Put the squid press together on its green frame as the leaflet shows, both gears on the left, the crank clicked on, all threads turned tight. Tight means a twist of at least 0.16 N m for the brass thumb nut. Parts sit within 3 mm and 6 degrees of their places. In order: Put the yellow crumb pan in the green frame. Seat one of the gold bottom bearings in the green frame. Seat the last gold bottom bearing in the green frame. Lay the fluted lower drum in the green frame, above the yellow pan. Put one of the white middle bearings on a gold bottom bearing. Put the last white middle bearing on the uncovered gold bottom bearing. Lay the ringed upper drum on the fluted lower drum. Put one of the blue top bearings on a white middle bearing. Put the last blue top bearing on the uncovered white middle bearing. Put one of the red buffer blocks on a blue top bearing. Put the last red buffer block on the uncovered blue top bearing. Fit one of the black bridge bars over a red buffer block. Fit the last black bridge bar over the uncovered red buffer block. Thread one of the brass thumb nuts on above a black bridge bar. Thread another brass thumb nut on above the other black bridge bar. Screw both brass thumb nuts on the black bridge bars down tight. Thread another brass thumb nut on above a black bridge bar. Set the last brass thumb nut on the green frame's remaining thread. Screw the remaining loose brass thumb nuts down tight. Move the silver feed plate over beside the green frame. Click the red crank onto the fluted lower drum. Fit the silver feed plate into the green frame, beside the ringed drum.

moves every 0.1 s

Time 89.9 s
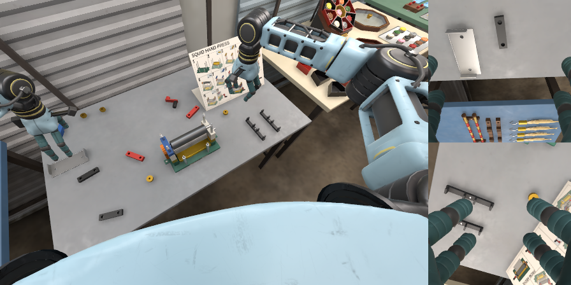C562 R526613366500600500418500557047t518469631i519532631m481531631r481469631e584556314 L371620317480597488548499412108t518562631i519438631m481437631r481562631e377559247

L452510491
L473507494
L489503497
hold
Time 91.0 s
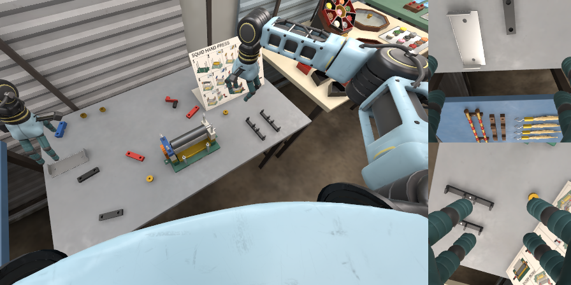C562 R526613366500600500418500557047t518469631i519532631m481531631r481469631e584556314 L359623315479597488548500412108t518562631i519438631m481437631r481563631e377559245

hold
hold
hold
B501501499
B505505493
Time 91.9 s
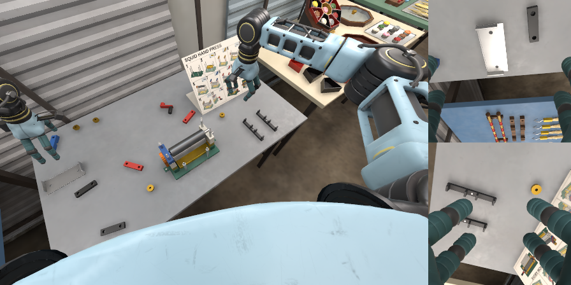C562 R526613367499600500418500557047t518469631i519532631m481531631r481469631e581556316 L358623316478597488548500412108t518562631i519438631m481437631r481563631e375559248

B544539443
B545540442
B542537445
B537533451
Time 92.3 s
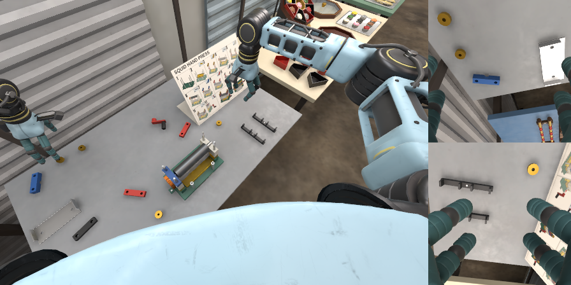C562 R527613366500600499418501557047t518469631i519532631m481531631r481469631e584556314 L359624315479597488548499412108t518562631i519438631m481437631r481563631e376559249

B530527460
B521519471
B511510485
hold
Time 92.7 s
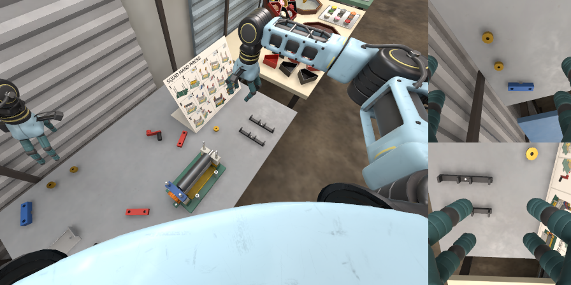C562 R527613365500600499418500557047t518469631i519532631m481531631r481469631e586556312 L360624314479597488548499412108t518562631i519438631m481437631r481563631e378559243

hold
hold
hold
hold
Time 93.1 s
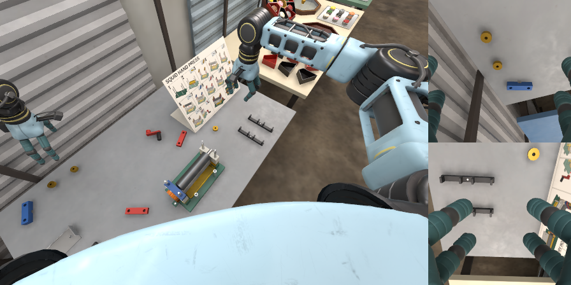C562 R526613366500600500418500557047t518469631i519532631m481531631r481469631e583556315 L359623315479597488548500412108t518562631i519438631m481437631r481563631e376559246

hold
hold
hold
hold
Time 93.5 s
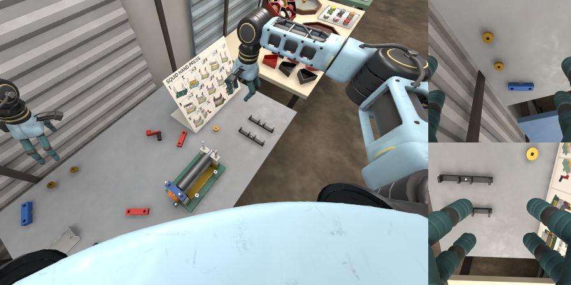C562 R526613365500600499418500557047t518469631i519532631m481531631r481469631e584556314 L359623315479597488548500412108t518562631i519438631m481437631r481563631e377559245

hold
hold
hold
hold
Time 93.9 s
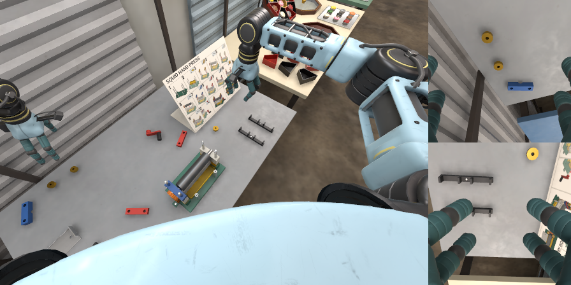C562 R526613366500600500418500557047t518469631i519532631m481531631r481469631e583556314 L359623315479597488548500412108t518562631i519438631m481437631r481563631e377559245

R501502499e498503501 L501502499e501504502
R502507498e498509501 L501507498e501509502
R502514498e498515501 L501514498e501516502
R501521499e498521501 L501521499e501521503
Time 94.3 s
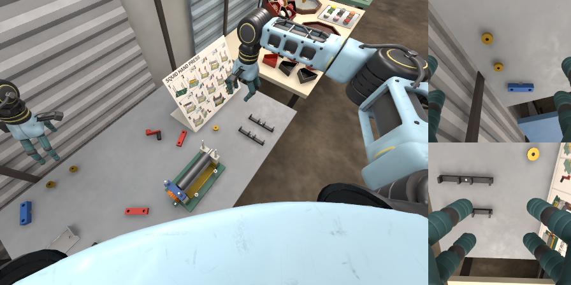C562 R526613366500600500418500557047t518469631i519532631m481531631r481469631e583556314 L359624315479597488548500412108t518562631i519438631m481437631r481563631e377559245

R501528499e498526501 L501527499e501526503
R501532499e498529501 L501531500e501529503
R501532499e498531501 L501531499e501530502
R501531499e498531501 L502531499e501531502
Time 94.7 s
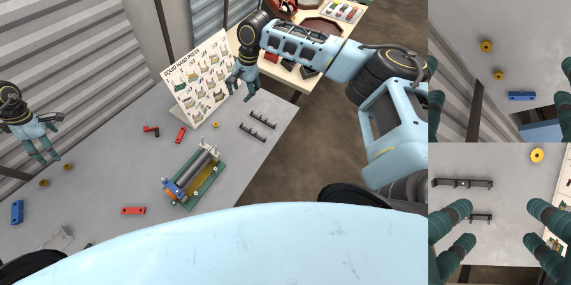C562 R526615365500600499418500557047t518469631i519532631m481531631r481469631e584556314 L359625315479597488548500412108t518562631i519438631m481437631r481563631e377559245

R501529499e498531501 L502529498e501531502
R501529499e498530501 L501528499e501530502
R501529499e498530501 L501528499e501530502
R501529499e498530501 L501528499e501530502
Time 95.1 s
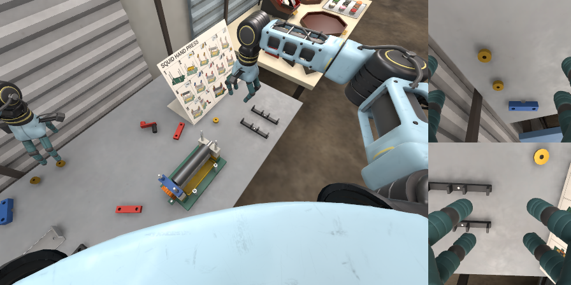C562 R526615366500600500418500557047t518469631i519532631m481531631r481469631e583556314 L359625315479597488548500412108t518562631i519438631m481437631r481563631e377559246

R501529499e498529501 L501528499e501530502
R501527499e498528501 L501527499e501529502
R501527498e498528501 L501526499e501528502
R501525498e498527501 L501525499e501527502
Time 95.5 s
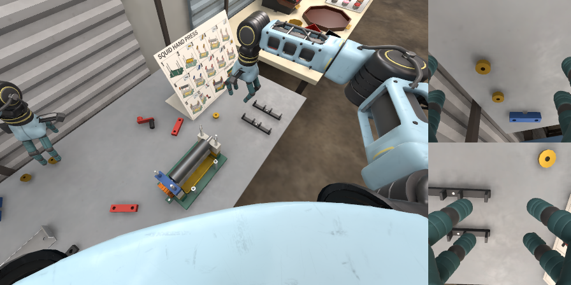C562 R526615366500600500418500557047t518469631i519532631m481531631r481469631e583557314 L359625315479597488548500412108t518562631i519438631m481437631r481563631e377560245

R501525499e498526501 L501525499e501526502
R501525499e498526501 L501525499e501526502
R501525499e498526501 L501525499e501526502
R501524499e498525501 L501523499e501525502
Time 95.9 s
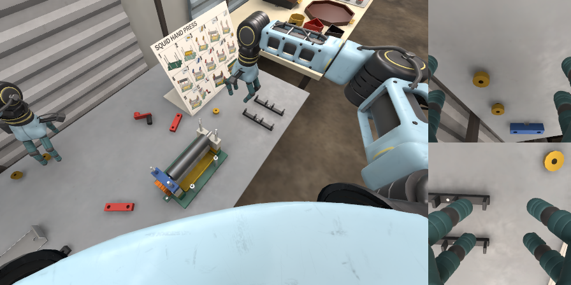C562 R526615366500600500418500557047t518469631i519532631m481531631r481469631e583558314 L359625315479597488548500412108t518562631i519438631m481437631r481563631e377561246

R501523499e498524501 L501522499e501524502
R501522499e498523501 L501521499e501523502
R501521499e498523501 L501521499e501523502
R501521499e498522501 L501521499e500523502
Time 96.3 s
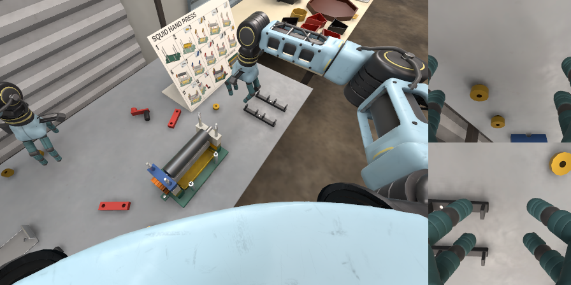C562 R526615366500600500418500557047t518469631i519532631m481531631r481469631e583558314 L359625315479597488548500412108t518562631i519438631m481437631r481563631e377561246

R501518499e499523501 L501518499e500524502
R501513499e499518501 L501513499e500519501
R501507499
L501502499
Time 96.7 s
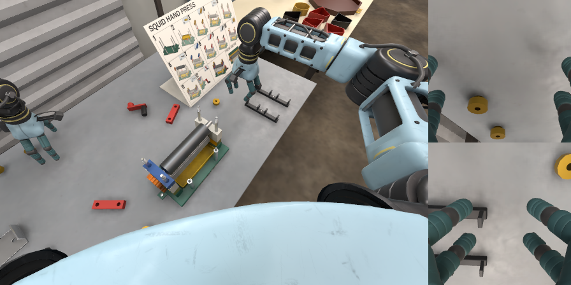C562 R526613366500600500418500557046t518469631i519532631m481531631r481469631e584556314 L359623315479597488548500412108t518562631i519438631m481437631r481563631e377559245

hold
hold
hold
L503500500501499500500
L506499502503496499500
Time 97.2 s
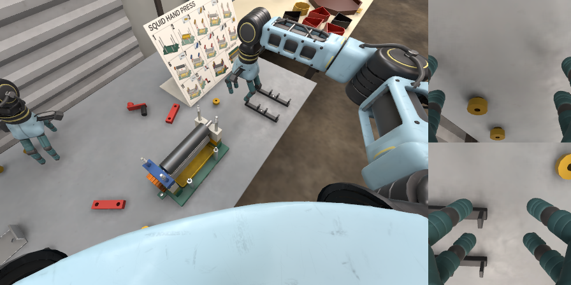C562 R526613366500600500418500557046t518469631i519532631m481531631r481469631e583556314 L359623315479597489548500412108t518562631i519438631m481437631r481563631e377559245

L511499504506492497500e501508498
L515498506509487495500e501512496
L518496507512482494500e501515493
L518493508514477492500e501516490
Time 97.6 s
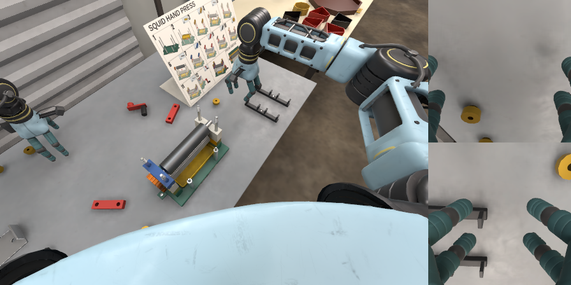C562 R526613366500600499418500557046t518469631i519532631m481531631r481469631e583556314 L364623317485599496561506421108t518562631i519438631m481437631r481563631e377562244

L516489507516472491500e501518486
L513484505517468490500e501518483
L507479502518465490500e501518480
L501475499518463490500e501516478
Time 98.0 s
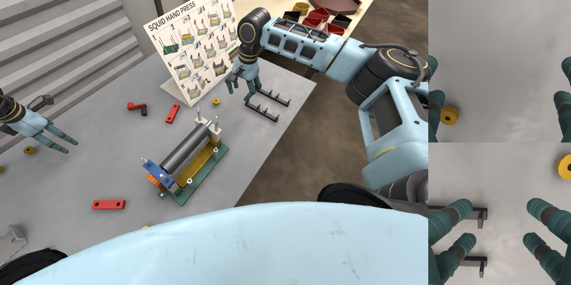C562 R526613366500600499418500557046t518469631i519532631m481531631r481469631e583556314 L368618320495599511586510449108t518562631i519438631m481437631r481563631e377567238

L494471496517462490500e501513476
L489468493516462491500e501511476
L485467490515464492500e501508477
L484468488514467493500e501506478
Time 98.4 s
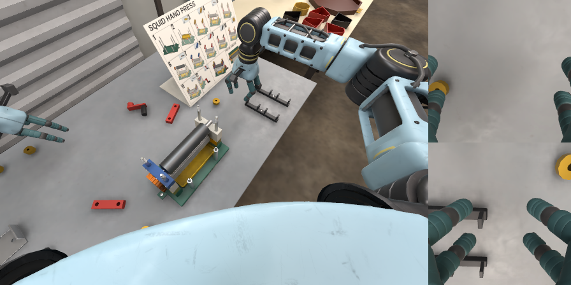C562 R526613366500600499418500557046t518469631i519532631m481531631r481469631e583556314 L365608318496596528599507491108t518562631i519438631m481437631r481563631e377570230

L484470488512471494500e501504481
L485473488510476495500e501503485
L488478490507482497500
L493485493505488498500
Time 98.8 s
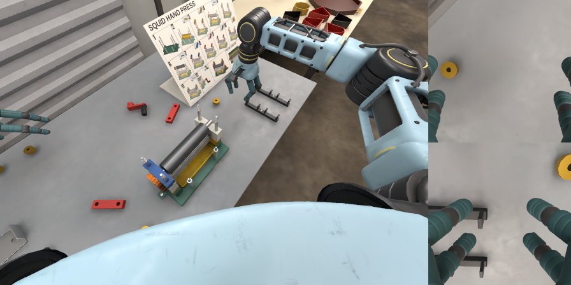C562 R526613366500600499418500557046t518469631i519532631m481531631r481469631e583556315 L360600316494593536599501515108t518562631i519438631m481437631r481563631e377571224

hold
hold
hold
hold
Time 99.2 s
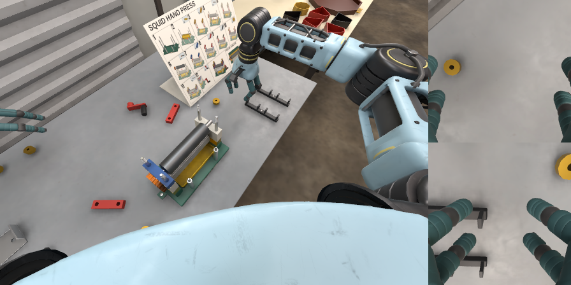C562 R526613366500600500418500557046t518469631i519532631m481531631r481469631e583556314 L359598315492592538598500521108t518562631i519438631m481437631r481563631e378572223

L492501491499486495500
L484503483499471490500
L476505475499454484500
L472506472500442482500e505511497
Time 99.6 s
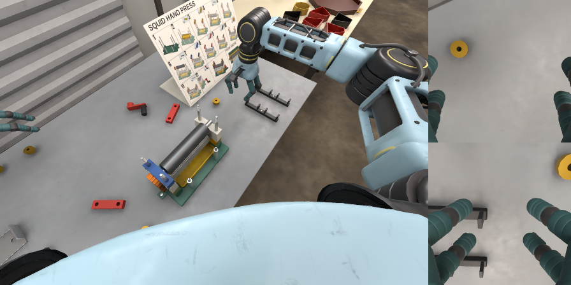C562 R526613366500600500418500557046t518469631i519532631m481531631r481469631e583556314 L354599310491593535585489552108t518562631i519438631m481437631r481563631e378573221

L471505471500435481500e505512500
L473505472500432481500e505511502
L474504474500431482500e504509504
L475503475500431483500e503507506
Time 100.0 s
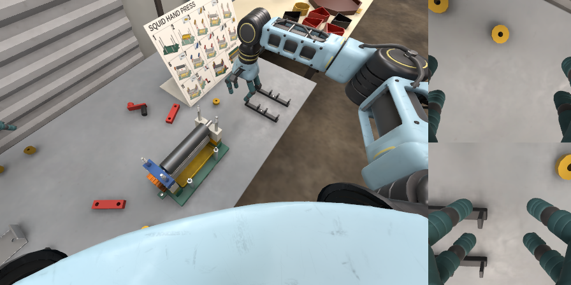C562 R526613366500600500418500557046t518469631i519532631m481531631r481469631e583556315 L344601301489595527523476594108t518562631i519438631m481437631r481563631e380577221

L477503476501430484500e501504505
L477502477501430486500e498497501
L478502477502429487500e497495500
L478502477502429489500e496490498
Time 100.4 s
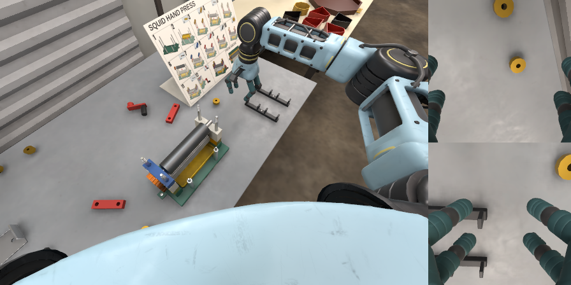C562 R526613366500600500418500557046t518469631i519532631m481531631r481469631e583556314 L336602294487597519445477580108t518562631i519438631m481437631r481563631e380577222

L478502478503429491500e497492498
L478502478503429492500e496489498
L478503478504429493500e497493501
L478503478504429495500e496490499
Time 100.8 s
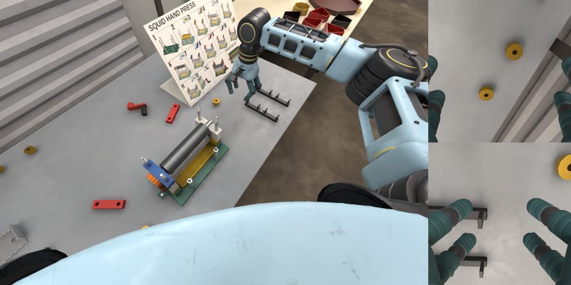C562 R526613366500600500418500557046t518469631i519532631m481531631r481469631e583556315 L330603288484598512405482525108t518562631i519438631m481437631r481563631e379575221

L478504478505429496500e497493501
L479505478505429498500e496491500
L478506477505429499500e497492501
L477506477506429500500
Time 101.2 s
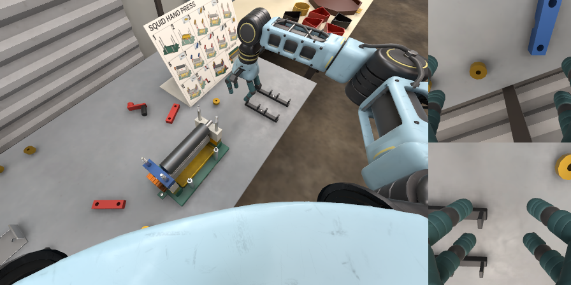C562 R526613366500600500418500557046t518469631i519532631m481531631r481469631e583556315 L322605281482598504416486448108t518562631i519438631m481437631r481563631e378573221

L477508476506429502500e498495504
L476509476507429504500e498496504
L475512474507429505500
L474514474507430506500
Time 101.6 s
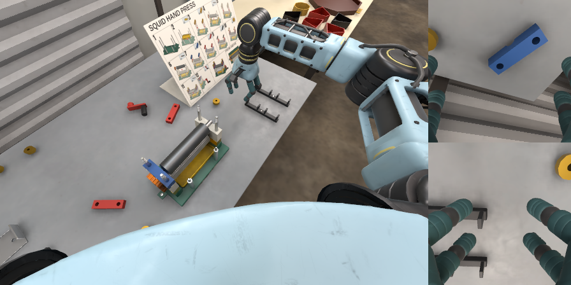C562 R526613366500600500418500557046t518469631i519532631m481531631r481469631e583556315 L312609272480598494489492401108t518562631i519438631m481437631r481563631e378572222

L474516474507436507500
L477516477506446507500
L485511484504464506500
L493506491502481504500
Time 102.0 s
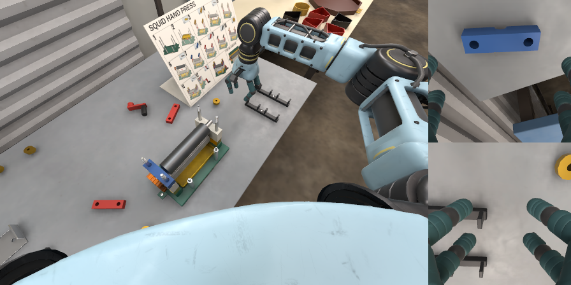C562 R526613366500600500418500557046t518469631i519532631m481531631r481469631e584556315 L305614265479597489544499410108t518562631i519438631m481437631r481563631e378572225

hold
hold
hold
hold
L501508499m500501500r500499500
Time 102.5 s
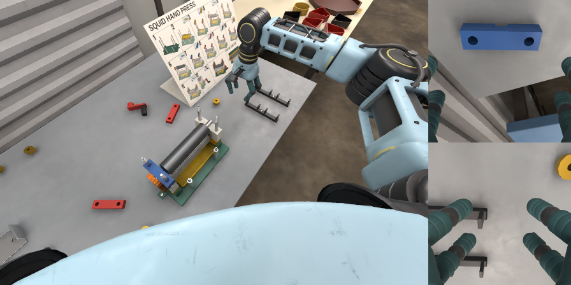C562 R526613366500600500418500557046t518469631i519532631m481531631r481469631e583556315 L305615264478597488548500412108t518562631i519438631m481438631r481563631e378572225

L501517498t500499501i500502501
L501526498t500494501i500509502m500508502r500492502
L501529498500501500500t500497500i500503500m500503500r500497500
L501528498t500491502i500514503m500514503r500486503
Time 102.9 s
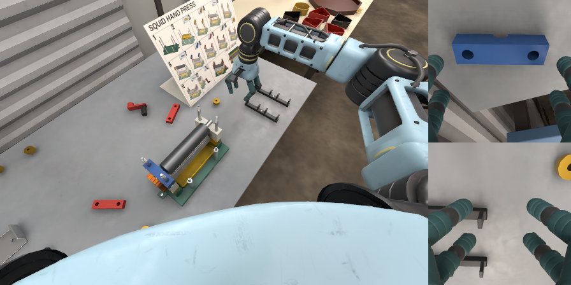C562 R526613366500600500418500557046t518469631i519532631m481531631r481469631e583556315 L305623264478597488547500412099t518558632i519443632m481442632r481558632e379575226

L500523498t500501500i500499500m500499500r500501500
L500514498i500497499m500498499r500502499
L501507498t500504499m500494498
hold
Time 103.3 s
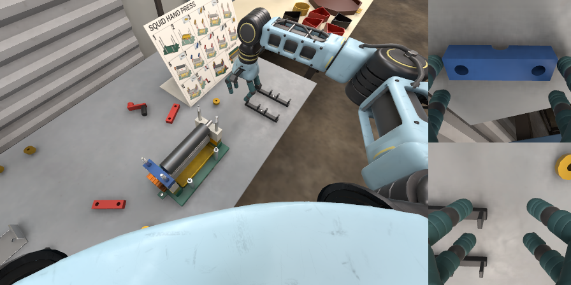C562 R526613366500600500418500557046t518469631i519532631m481531631r481469631e584556314 L304628264478597488547500412101t518559632i519442631m481442632r481558632e379576226

Lt500496499i500504499m500503499r500496499
Lt500490500i500511500m500511500r500489500
Lt500489500i500512500m500511500r500488500
Lt500489500i500512500m500511500r500488500
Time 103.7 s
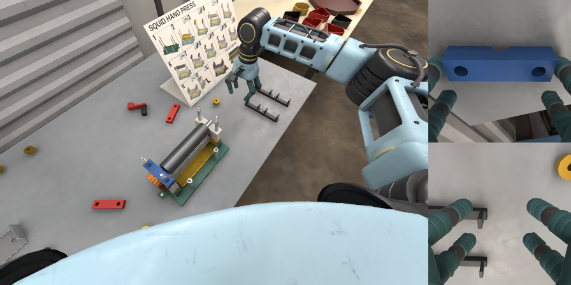C562 R526613366500600500418500557046t518469631i519532631m481531631r481469631e584556315 L304628264478597488547500412086t518551631i519449631m481451631r481549631e379576226

Lt500502500i500499500m500511500r500489500
Lm500511500r500489500
Lm500511500r500488500
Lm500511500r500488500
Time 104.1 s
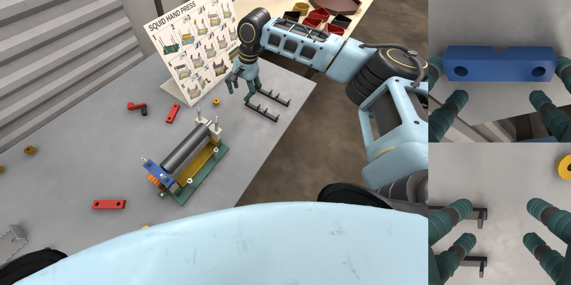C562 R526613366500600500418500557046t518469631i519532631m481531631r481469631e583556315 L304628264478597488547500412090t518553631i519447631m481461631r481538631e379576226

Lt500496500i500508501m500506499r500494499
Lt500483501i500527500m500520496r500480496
Lt500491500i500510500m500505500r500497500
Lt500491501i500514501m500512498r500487498
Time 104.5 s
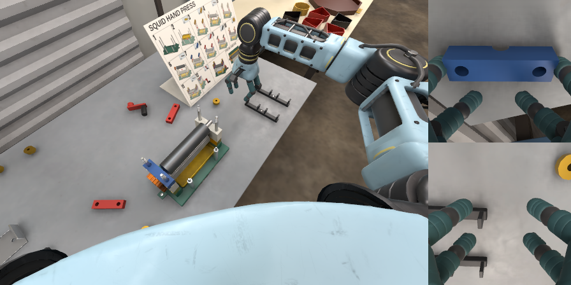C562 R526613366500600500418500557046t518469631i519532631m481531631r481469631e583556315 L304628264478597488547500412085t518551631i519449631m481475630r481524630e379576226

Lt500480500i500531498m500521493r500479492
Lt500471498i500547492m500533485r500467484
Lm500527487r500473486
Lt500466495i500550488m500519490r500482490
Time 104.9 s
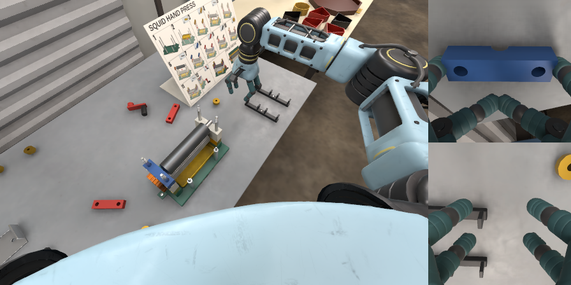C562 R526613366500600500418500557046t518469631i519532631m481531631r481469631e584556315 L304628264478597488547500412083t518549631i519450631m481494624r481504623e379576226

Lm500515492r500485492
Lt500467496
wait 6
L502487500500501499500
L505476503500503499500
L517467516499510497500
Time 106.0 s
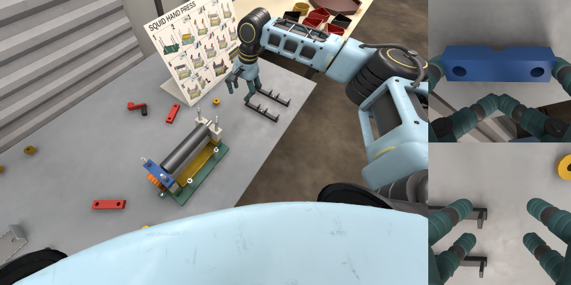C562 R526613366500600500418500557046t518469631i519532631m481531631r481469631e584556315 L304626264478597488546500411083t518548631i519449631m481494625r481504624e379575226

L533466530498518495500e499498502
L548472543497526493500e502504506
L558481550497532492500
L565488552497537491500
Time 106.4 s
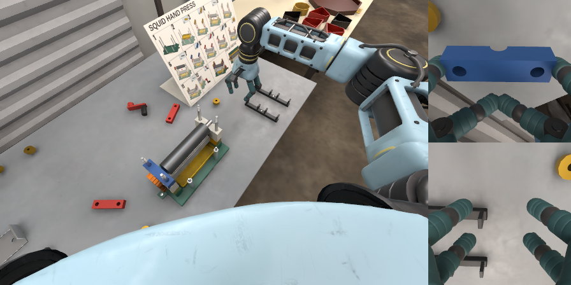C562 R526613366500600500418500557046t518469631i519532631m481531631r481469631e583556315 L317616276481598490523495403083t518548631i519449631m481494625r481504624e379576226

L569494551497540490500e501502509
L573496549497543490500e499498508
L575498546498545490500e497493508
L578499543499547489500e496490509
